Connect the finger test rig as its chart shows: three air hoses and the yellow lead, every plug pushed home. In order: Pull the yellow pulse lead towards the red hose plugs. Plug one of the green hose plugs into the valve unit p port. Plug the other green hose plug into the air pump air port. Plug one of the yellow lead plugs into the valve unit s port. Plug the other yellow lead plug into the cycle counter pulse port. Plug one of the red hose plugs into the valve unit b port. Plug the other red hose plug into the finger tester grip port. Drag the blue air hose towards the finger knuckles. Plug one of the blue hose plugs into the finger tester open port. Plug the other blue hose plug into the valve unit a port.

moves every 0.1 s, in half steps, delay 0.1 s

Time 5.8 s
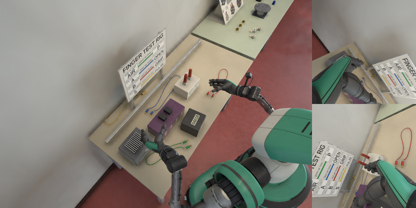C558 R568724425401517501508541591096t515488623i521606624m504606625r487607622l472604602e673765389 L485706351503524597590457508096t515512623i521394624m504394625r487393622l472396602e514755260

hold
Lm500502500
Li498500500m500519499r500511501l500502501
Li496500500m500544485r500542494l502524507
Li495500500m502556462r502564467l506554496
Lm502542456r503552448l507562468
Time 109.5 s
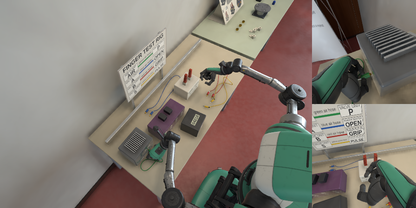C558 R561739442451577458453517587011t517529606i517566608m506543574r490540566l478539559e669717402 L477789350474592529561492579001t515464605i518442608m507455563r490458556l478459551e504726273

L483498514525502482500
L486498511525502482500
L490498510525502482500
L488498511525500482500
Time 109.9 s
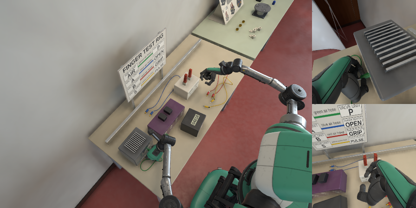C558 R561739442451577458453517587011t517529606i517566608m506543574r490540566l478539559e669717402 L476789351485589544558472576001t515464605i518442608m507455563r490457556l478458551e502727266

L488498511525502482500
L488498511527502482500
L488496511521502485500
hold
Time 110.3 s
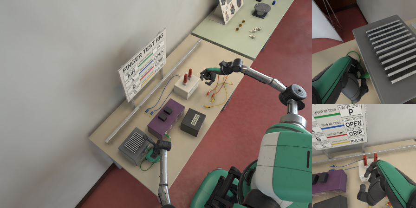C558 R561739442451577458453517587011t517529606i517566608m506543574r490540566l478539559e669717402 L477789351495582556554455571001t515464605i518442608m507455563r490457556l478458551e501728259

hold
R488488492502504498500 L499498504502500500500t504483490i504518488
R476474477505510493500 L505500497500500500500t501494497i501507497
R461460451509522486500 L507502496t500501500i500500499
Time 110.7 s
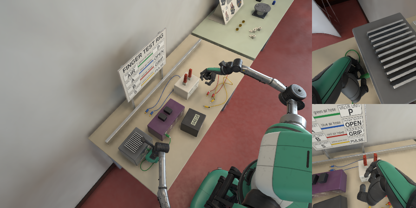C558 R559737441451578460455517588011t517529606i517566608m506543574r490540566l478539559e667718402 L477789351497580560552450569001t515464606i518442608m507455563r490457556l478458551e501729257

R448454432511532477500 Lt500502500i500499500
R435458416514544470500 L506502499500500498500t500502500i500498500
R425472410515550464500 L503500497t499503500i500498500
R423490410512552463500e321498513 L503494493500502500500t499506501i499494499m500500502r500501501l500501501
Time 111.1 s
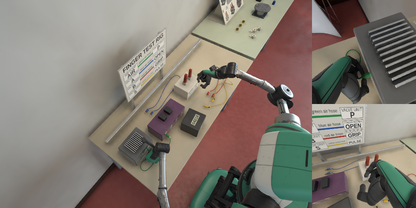C558 R550730430457587475476515596011t517529606i517566608m506543574r490540566l478539559e653723406 L478789351498580560552450569004t516466606i518440608m507455563r490457556l478458551e501729257

R426506414510550461500e336458499 L501486487t501506501i499493500m500501506r500501502l500500503
R437520426506544464500e378416494 L500480480t502503500i500496500r500502506l501502505
R452528441503538469500e414390490 L496476474i500499500m500500506r500501504l500501503
R463536453500534471500e424396480 L496478474500502500500m500500506r500501507l501502505
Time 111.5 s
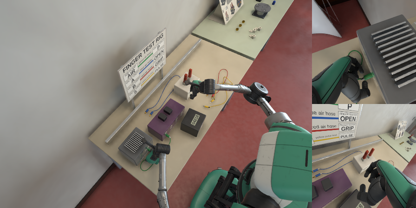C558 R536731414476597495513509599011t517529606i517566608m506543574r490540566l478539559e621716407 L478787349498580560553450569013t516472606i517434608m507456568r490458558l478459554e500727254

R462552455496536470500e414414464 L488472466499512506500r500501505
R453578453493542467500e391438442 L477462452497528513500l501501503
R456598456493542467500e389470432 L465454434496544519500m500500501
R468604466492536473500e406496437 L459446423499554525500r500500501l500500501
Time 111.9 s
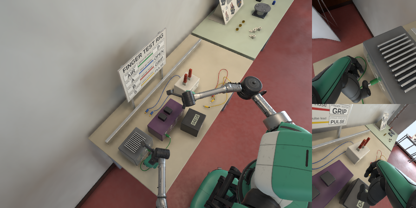C558 R528742404497600497541504591011t517529606i517566608m506543574r490540566l478539559e603698400 L475781341500581559561453564012t517472606i518434608m507456573r490460565l479461559e499724245

R483592479494526481500e436508451 L455440416502558526500m500500501
R494570491495516489500e458510466 L452434412504560528500
R498544498497508497500e480504482 L450428413506560527500
R500520500e495502495 L448426411509558525500
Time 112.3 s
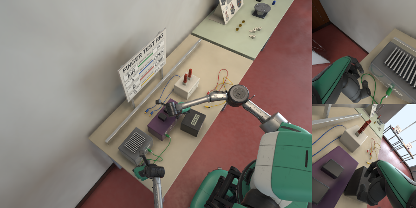C558 R524762399512599492560499580011t517529606i517566608m506543574r490540566l478539559e587698388 L465767322510581557591468528012t517472606i518434608m507456574r490460566l479461560e505715215

L448422413511556524500
L449420415515556521500
L452420420512544518500
L458418429508524510500
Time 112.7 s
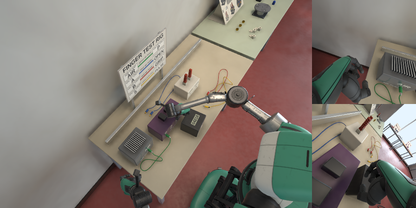C558 R524764399511599492560500580011t517529606i517566608m506543574r490540566l478539559e587698388 L455752305522579558598482488012t517472606i518434608m507456574r490460566l479461560e515710200

L470430447503510503500
L482446463
L489468478500502500500
L495486489
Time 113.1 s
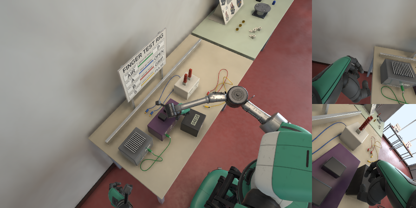C558 R524764399511599492560500580011t517529606i517566608m506543574r490540566l478539559e587698388 L449738294524578558597485480012t517472606i518434608m507456574r490460566l479461560e518708197

hold
hold
hold
R502514502e498498498
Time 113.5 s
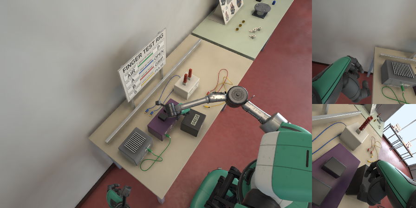C558 R524764399511599492560500580011t517529606i517566608m506543574r490540566l478539559e587698388 L448738294524578558597485480012t517472606i518434608m507456574r490460566l479461560e518708197

R502530502e493500495
R502542502e493506495 L500498500
R502544502e493516497
R502540502
